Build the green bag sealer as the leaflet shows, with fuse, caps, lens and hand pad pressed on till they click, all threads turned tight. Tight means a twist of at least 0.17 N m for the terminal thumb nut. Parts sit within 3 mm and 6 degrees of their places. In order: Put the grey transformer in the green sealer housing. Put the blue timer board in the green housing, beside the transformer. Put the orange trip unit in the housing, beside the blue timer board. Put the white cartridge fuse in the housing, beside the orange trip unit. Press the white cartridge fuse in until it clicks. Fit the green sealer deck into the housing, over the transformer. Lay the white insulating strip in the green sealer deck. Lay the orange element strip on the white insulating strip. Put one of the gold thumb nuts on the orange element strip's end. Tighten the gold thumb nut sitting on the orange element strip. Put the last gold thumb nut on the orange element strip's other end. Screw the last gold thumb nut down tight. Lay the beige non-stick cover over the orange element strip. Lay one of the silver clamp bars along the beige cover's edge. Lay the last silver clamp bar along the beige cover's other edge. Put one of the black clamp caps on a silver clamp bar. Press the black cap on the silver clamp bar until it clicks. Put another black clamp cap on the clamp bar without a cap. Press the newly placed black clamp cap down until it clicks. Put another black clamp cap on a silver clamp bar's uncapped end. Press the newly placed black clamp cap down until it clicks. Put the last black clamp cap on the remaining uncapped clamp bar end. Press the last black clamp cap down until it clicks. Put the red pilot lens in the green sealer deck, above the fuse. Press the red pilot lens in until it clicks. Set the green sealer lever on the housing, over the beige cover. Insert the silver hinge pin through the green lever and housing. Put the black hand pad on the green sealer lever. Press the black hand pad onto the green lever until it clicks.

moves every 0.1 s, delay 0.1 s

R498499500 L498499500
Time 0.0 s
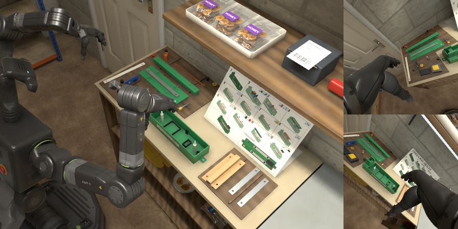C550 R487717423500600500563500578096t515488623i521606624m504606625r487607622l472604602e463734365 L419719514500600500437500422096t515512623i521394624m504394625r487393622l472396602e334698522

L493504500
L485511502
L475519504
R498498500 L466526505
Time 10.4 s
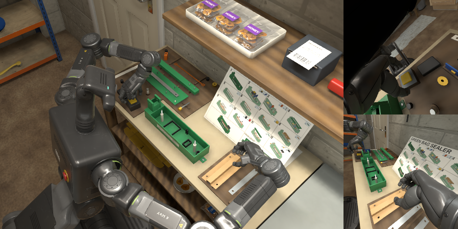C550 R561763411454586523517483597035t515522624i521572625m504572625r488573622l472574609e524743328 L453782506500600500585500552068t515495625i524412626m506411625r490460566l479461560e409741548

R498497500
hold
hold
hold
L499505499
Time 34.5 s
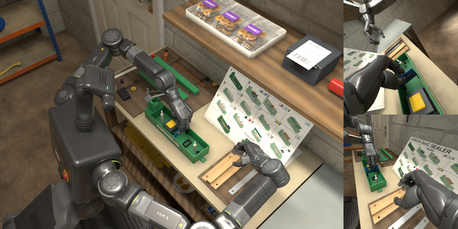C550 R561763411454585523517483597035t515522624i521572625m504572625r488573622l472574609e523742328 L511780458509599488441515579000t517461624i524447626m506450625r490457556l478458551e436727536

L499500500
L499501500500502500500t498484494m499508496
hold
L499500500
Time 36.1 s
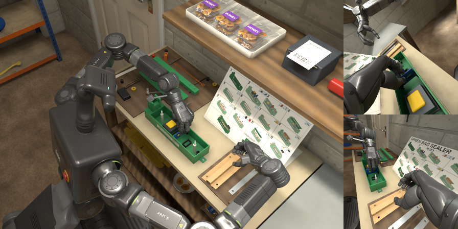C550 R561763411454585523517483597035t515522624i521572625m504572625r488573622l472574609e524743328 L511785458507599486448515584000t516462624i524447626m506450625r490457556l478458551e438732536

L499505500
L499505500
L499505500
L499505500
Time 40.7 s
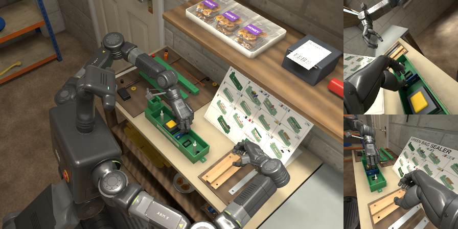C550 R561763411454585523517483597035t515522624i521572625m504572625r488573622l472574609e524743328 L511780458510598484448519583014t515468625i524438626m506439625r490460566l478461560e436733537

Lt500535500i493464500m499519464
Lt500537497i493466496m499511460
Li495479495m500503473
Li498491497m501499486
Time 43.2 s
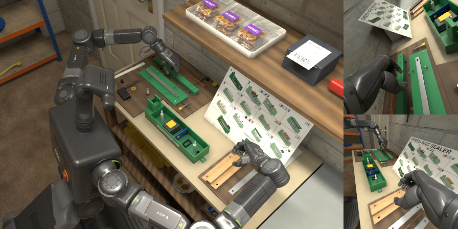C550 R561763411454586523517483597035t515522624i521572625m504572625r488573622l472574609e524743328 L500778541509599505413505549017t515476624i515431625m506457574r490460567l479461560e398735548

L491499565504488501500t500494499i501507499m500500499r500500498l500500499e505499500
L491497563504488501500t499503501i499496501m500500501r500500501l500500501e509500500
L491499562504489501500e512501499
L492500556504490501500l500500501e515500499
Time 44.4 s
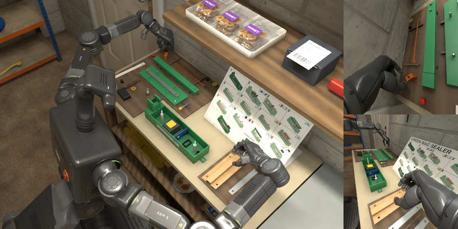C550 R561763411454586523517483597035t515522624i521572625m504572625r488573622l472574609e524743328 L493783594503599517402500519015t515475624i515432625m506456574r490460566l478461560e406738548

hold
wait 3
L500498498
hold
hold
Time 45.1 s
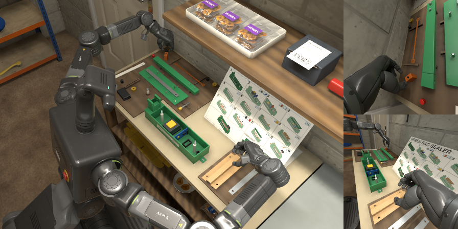C550 R561763411454586523517483597035t515522624i521572625m504572625r488573622l472574609e524743328 L493783593503598517402500519015t515475624i515432625m506456574r490460566l478461560e406738548

hold
L499505498
L499511498500499500500
L499516497
L499516498
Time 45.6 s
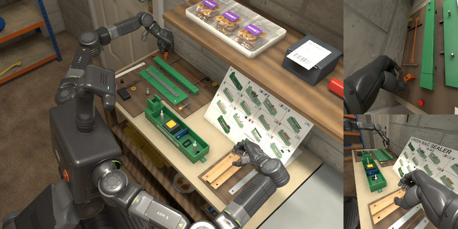C550 R561763411454586523517483597035t515522624i521572625m504572625r488573622l472574609e524743328 L493785593503599517402500519015t515475624i515432625m506456574r490460566l478461560e405739548

L498514498
L499509499
L499505499
hold
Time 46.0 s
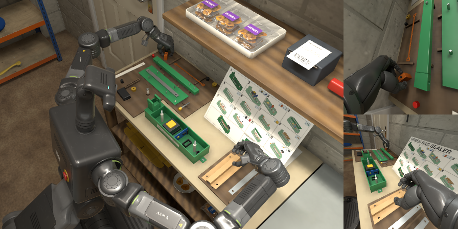C550 R561763411454586523517483597035t515522624i521572625m504572625r488573622l472574609e524743328 L493791593503599517402500518015t515475624i515432625m506456574r490460566l478461560e404741548

hold
Lt500497500i500503500
Lt500495500i500505500
Lt500495500i500505500
Lt500496500i500505500
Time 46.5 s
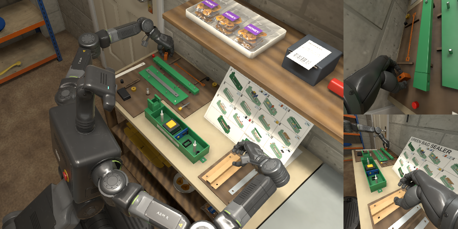C550 R561763411454586523517483597035t515522624i521572625m504572625r488573622l472574609e524743328 L493792593503599517402500518013t515473624i515433626m506456574r490460566l478461560e404742548

Lt500496500i501505500
Lt500496500i501506500
Lt500496500i501506500
Lt500495498i500506498r500500499
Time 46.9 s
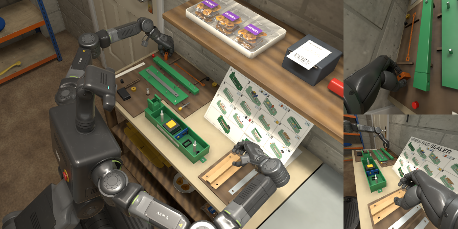C550 R561763411454586523517483597035t515522624i521572625m504572625r488573622l472574609e524743328 L493792593503599517402500518005t515468625i516439626m506456574r490460566l478461560e404742548

Lt501488496i502512495m500500497r500500497l500500497
Lt502483494i503517493l501500497
Li503516494m500500497r500500497
Lt502483494m500500497r500500497l501499498
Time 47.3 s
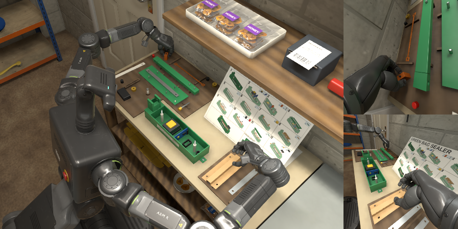C550 R561763411454586523517483597035t515522624i521572625m504572625r488573622l472574609e524743328 L493792593503599517402500518004t515467624i516441625m506456573r490460564l478461558e404742548

Li502516494m500500497l501499498
Lm500500497r500500497l500500498
Lm500500497r500500497l500500498
hold
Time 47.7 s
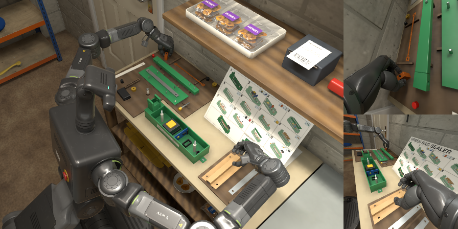C550 R561763411454586523517483597035t515522624i521572625m504572625r488573622l472574609e524743328 L493792593503599517402500518003t515467624i516441625m506456568r490460561l479460555e404742548

L499494500m500500497r500499497l500499498
L499484500e502493499
L500475494m500500497l500499498e499488499
L502471484500502499500e495487499
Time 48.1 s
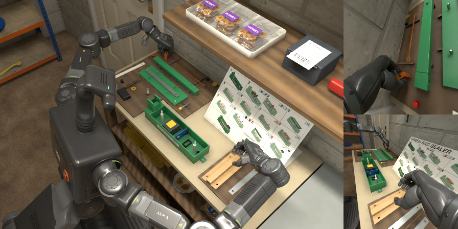C550 R561763411454586523517483597035t515522624i521572625m504572625r488573622l472574609e524743328 L493791593503599517402500518003t515467624i516441625m507456566r490459558l479459553e404741548

L504471469500505499500m500499498r499499499l500499499e490487499
L507472452500507498500
L509478439500509498500
L510484434500509497500t502484495r500498499
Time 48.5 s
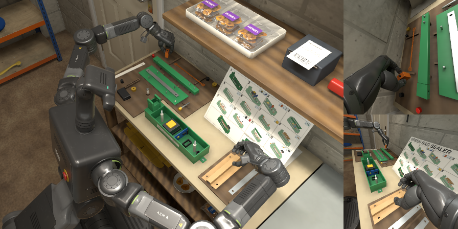C550 R561762411454586523517483597035t515522624i521572625m504572625r488573622l472574609e524743328 L495779581506598517403501524003t515467624i516441625m507455563r490458556l478458551e400735548

L510489433500509497500e491494499
L510494432500510497500
L510497431500510498500
L510500430500510498500
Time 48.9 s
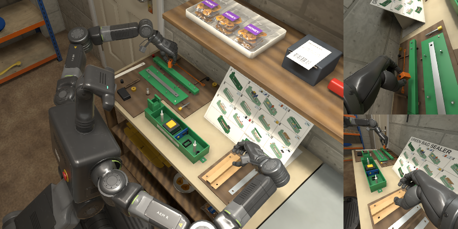C550 R561762411454586523517483597035t515522624i521572625m504572625r488573622l472574609e523742328 L499774555512598517407505536004t515467624i516441625m507455563r490457556l478458551e395733548

L511499431500509497500e512493499
L511499432499509497500e516490498
L510499431499510497500
L510498431500510497500
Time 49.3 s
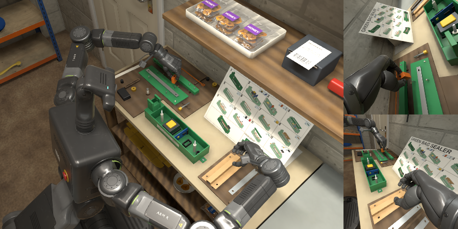C550 R561763411453585523517483597035t515522624i521572625m504572625r488573622l472574609e524743328 L504774527517597515412508548004t515467624i516441625m507455563r490457556l478458551e400731547

L510499432500510498500
L510499431500510498500e535487492
L510500432500509497500e538485488
L510500431500509497500e540485486
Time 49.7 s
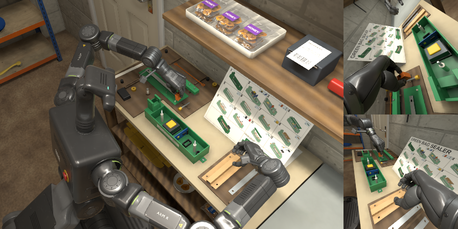C550 R561763411454586523517483597035t515522624i521572625m504572625r488573622l472574609e524743328 L509774499522597513420510560004t515467624i516441625m507455563r490457556l478458551e411727545

L510501431499509497500e545490482
L510504432499510497500e546494480
L510507436500509497500e547498477
L508509443500508497500e542500477
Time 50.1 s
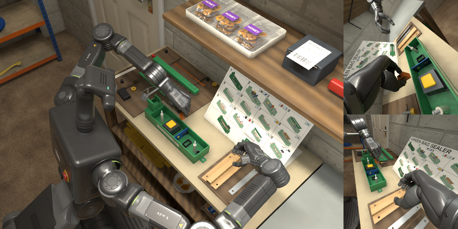C550 R561763411454585523517483597035t515522624i521572625m504572625r488573622l472574609e524743328 L513775471527596510429513569004t515467624i516441625m507455563r490457556l478458551e429722538

L506514455500507498500e535504480
L503520471
L501521485499502499500
L499519495499501499500
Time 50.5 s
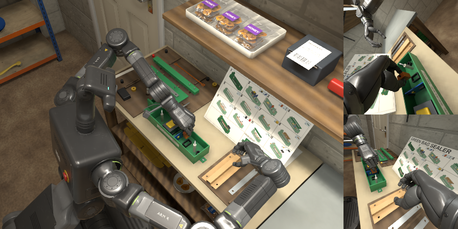C550 R561763411453585523517483597035t515522624i521572625m504572625r488573622l472574609e524743328 L517781451530595508436514576004t515467624i516441625m507455563r490457556l478458551e443723530

L499512500
L499507501
hold
hold
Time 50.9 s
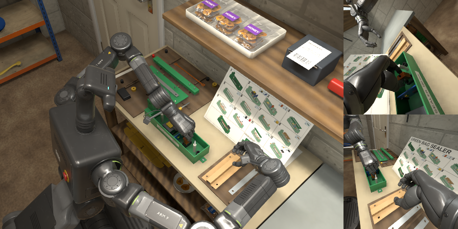C550 R561763411454586523517483597035t515522624i521572625m504572625r488573622l472574609e524743328 L517787450530595507437515576004t515467624i516441625m507455563r490457556l478458551e446728530

hold
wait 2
L498499501
L498499502
hold
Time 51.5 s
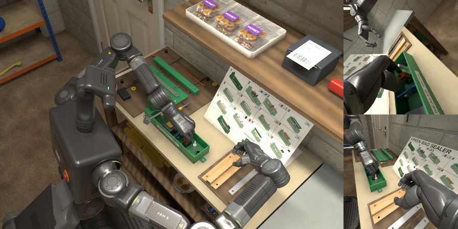C550 R561763411454585523517483597035t515522624i521572625m504572625r488573622l472574609e524743328 L517787450530595507437515576004t515467624i516441625m507455563r490457556l478458551e445728530

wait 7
L499500500
L499501500501500501500
L499502500501499502500
L499502501
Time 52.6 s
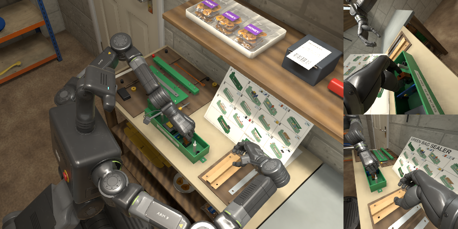C550 R561763411454585523517483597035t515522624i521572625m504572625r488573622l472574609e524743328 L517788450530595507437514576004t515467624i516441625m507455563r490457556l478458551e445728530

L498502501
L496501501
L497501500500500502500
L500501500500500506500
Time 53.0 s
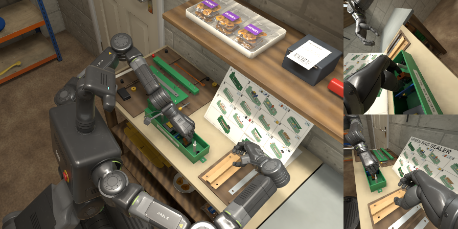C550 R561763411454585523517483597035t515522624i521572625m504572625r488573622l472574609e524743328 L516789451528596508436513576004t515467624i516441625m507455563r490457556l478458551e446728530

L503503500501500510500
L503503500501500510500
L502503500500500508500e508494491
L501503500
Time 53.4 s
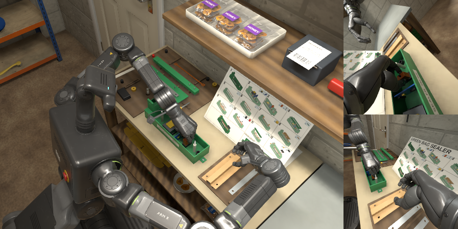C550 R561763411454585523517483597035t515522624i521572625m504572625r488573622l472574609e524743328 L517790451518598509435505576003t515467624i516441625m507455563r490457556l478458551e448726527

L500504500
L498504500
hold
hold
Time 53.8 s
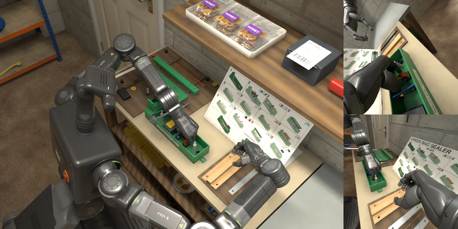C550 R561763411454585523517483597035t515522624i521572625m504572625r488573622l472574609e524743328 L518792450514599508435503576003t515467624i516441625m507455563r490457556l478458551e450726526

hold
Lt501490497i502510496
Lt500498500i500502500
Lt500501500i500499500
Lt500502500i500499500
Lt500502500i500498500
Lt500502500
Lt500504500i499496500
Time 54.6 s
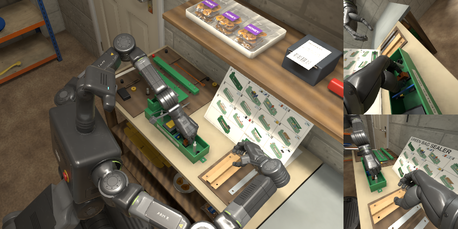C550 R561763411454585523517483597035t515522624i521572625m504572625r488573622l472574609e524743328 L517792450514599508435503576007t515469624i516438626m507455563r490457556l478458551e450726526

Lt500503500
Lt500501500m500500502r500501502l500501501
Lm500502504r500502504l501502503
L499497500m500501508r500504505l501502506
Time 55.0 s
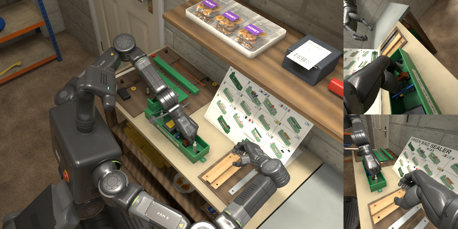C550 R561763411454585523517483597035t515522624i521572625m504572625r488573622l472574609e524743328 L517792450514599508435503576012t515472624i515435626m507455563r490457556l478458551e450726526

L499493500m500501504r500502506l500500504
L499488500t500501500m500500502r500500504l500501502
L499483501m500500502r500499503l500500502
L499481501r500500502
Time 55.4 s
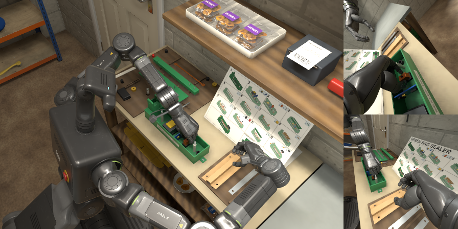C550 R561763411454585523517483597035t515522624i521572625m504572625r488573622l472574609e524743328 L517789450514599508435503576011t515472624i515434626m507456569r490460563l478460556e449725526

L499484500r500500502
L499490500m499500502r500500502l500500501
Lm499500502
Lm500500502
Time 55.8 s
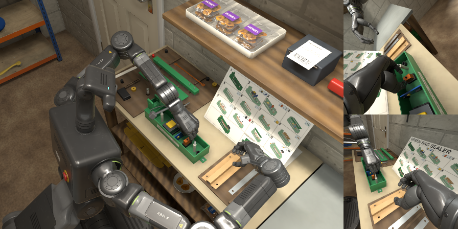C550 R561763411454585523517483597035t515522624i521572625m504572625r488573622l472574609e524743328 L518784450514599508435503576012t515472624i515434626m506457572r490460566l478460558e448722526

Lm500500502l501500501
Lm500500502
L498499501i500499499l501501501
L497496506
L495492514500501501500i500499500
L491486529
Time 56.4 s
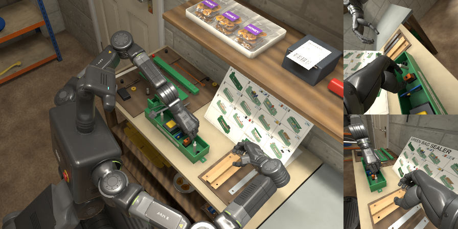C550 R561763411454585523517483597035t515522624i521572625m504572625r488573622l472574609e524743328 L517784451514599508435503576012t515472624i515434625m506457574r490460566l479461560e447722527

L488481543499500502500e469500522
L485477552498500503500
L483476555498500503500
L480480557499500503500
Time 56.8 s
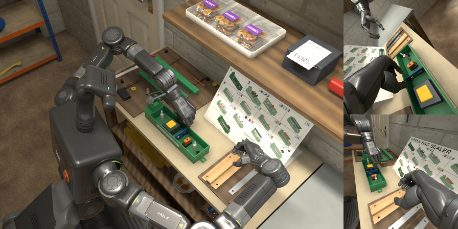C550 R561763411454585523517483597035t515522624i521572625m504572625r488573622l472574609e524743328 L513777466512599507435502576012t515472624i515433626m506457574r490460566l479461560e436723535

L477483559499500503500e458511520
L472489557498500503500e457511517
L468495556498500503500e455513515
L463501554499500503500e454513512
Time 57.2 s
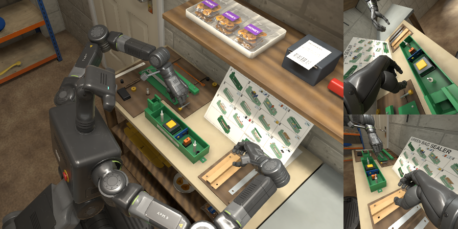C550 R561763411454585523517483597035t515522624i521572625m504572625r488573622l472574609e524743328 L504771489508600504435502576012t515472624i515433626m506457574r490460566l479461560e418727544

L460505550499500503500e453514509
L457508547499500503500e453516506
L455511544498500504500e456517503
L457512540e459514500
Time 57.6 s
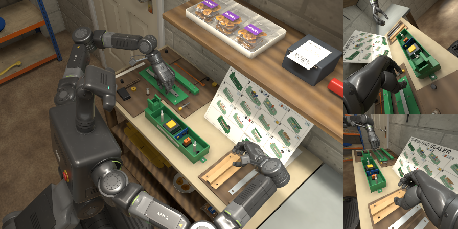C550 R561763411454585523517483597035t515522624i521572625m504572625r488573622l472574609e524743328 L491772508505600503435501576012t515473624i515433626m506457574r490460566l479461560e398733548

L462511534499500503500e465511498
L471511525
L480513517500500502500
L489514509
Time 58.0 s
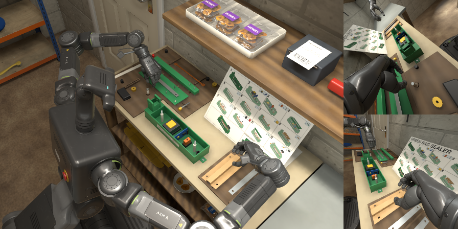C550 R561763411454586523517483597035t515522624i521572625m504572625r488573622l472574609e524743328 L474777524501600500435501576012t515473624i515433626m506457574r490460566l479461560e383739547

L496513503
L499509500
hold
L499501499
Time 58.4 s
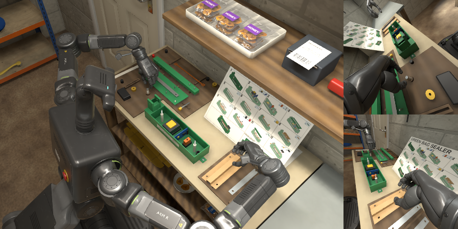C550 R561763411454586523517483597035t515522624i521572625m504572625r488573622l472574609e524743328 L471783527500600501435500576012t515473624i515433626m506457574r490460566l479461560e381741547

hold
hold
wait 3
L500498499
hold
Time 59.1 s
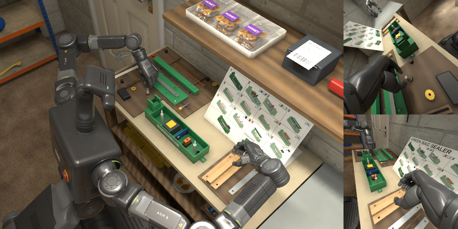C550 R561763411454586523517483597035t515522624i521572625m504572625r488573622l472574609e524743328 L471783527500600501435500576012t515473624i515433626m506457574r490460566l479461560e381741547

L500499499
hold
hold
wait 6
L498507499
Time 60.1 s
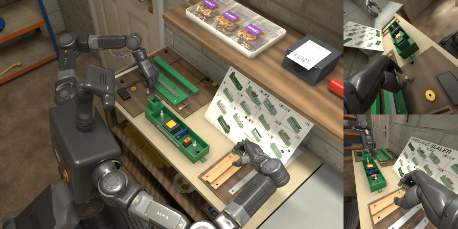C550 R561763411454586523517483597035t515522624i521572625m504572625r488573622l472574609e524743328 L471783526500600501435500576012t515473624i515433626m506457574r490460566l479461560e381741547

L498514498499500500500
L498517499
L499513499
L499508500
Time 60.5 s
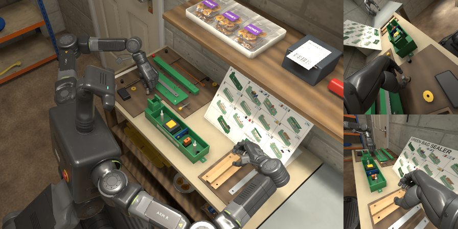C550 R561763411454586523517483597035t515522624i521572625m504572625r488573622l472574609e524743328 L471789526500600500435500576012t515473624i515433626m506457574r490460566l479461560e381742547

hold
L499500500
hold
Lt500495500i500506500
hold
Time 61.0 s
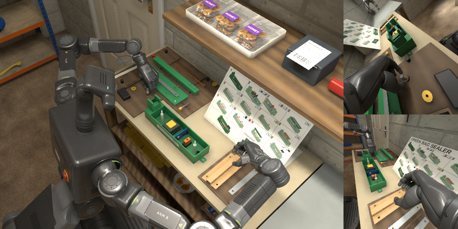C550 R561763411454586523517483597035t515522624i521572625m504572625r488573622l472574609e524743328 L471790526500600500435500576012t515473624i515433626m506457574r490460566l479461560e380743547

Li500506500
Lt500496500i501506500
Lt500496500i501506500
Lt500496500i501506500
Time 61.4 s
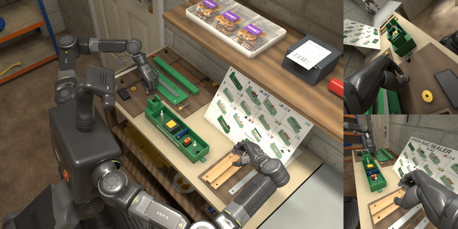C550 R561763411454586523517483597035t515522624i521572625m504572625r488573622l472574609e524743328 L471790526500600500435500576003t515467624i516441626m506457574r490460566l479461560e380743547

Lt500499500i500503499
Lt501495498i501507497m500500499r500500499l500500499
Lt501490497i502511496m500500497r500500497l500500497
Lt501489496l501500497
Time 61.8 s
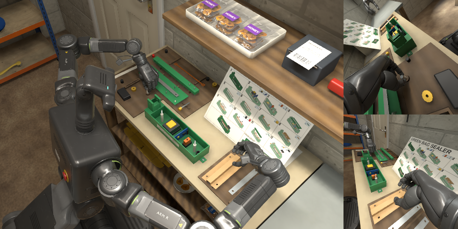C550 R561763411454586523517483597035t515522624i521572625m504572625r488573622l472574609e524743328 L471790526500600500435500576001t515467624i516444625m506457574r490460566l479461559e380743547

Lm500500497r500500497
Lm500500497r500500497l501499497
Lt501490497m500500497
Lm500500497r500500497l500500498
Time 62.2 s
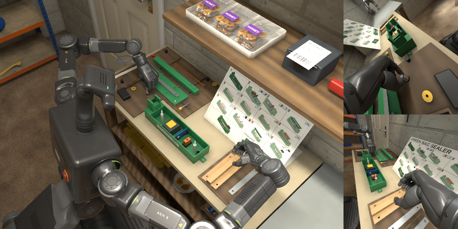C550 R561763411454586523517483597035t515522624i521572625m504572625r488573622l472574609e524743328 L471790526500600500435500576000t515465624i516444626m506456570r490460562l479461555e380743547

Lm500500497r500500497l500500498
Lt501493498i501508497r500500498
Lt500498499i500503499m500500501r500500501l500499500
Lt500501500i500499500l500500501
Lt500501500i500498500
